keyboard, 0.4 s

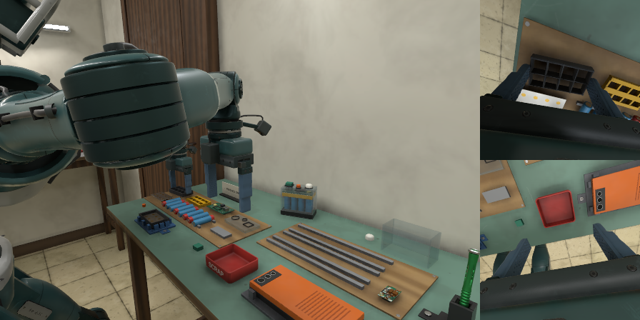R -31 189 536, 0 100 0, 62 0 -78, 99. L -234 320 1035, 0 100 0, 71 0 -70, 90. Base. Camera 347, -1 21 98, 100 3 0

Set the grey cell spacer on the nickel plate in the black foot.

L> a4 r22 s53 e1 x5
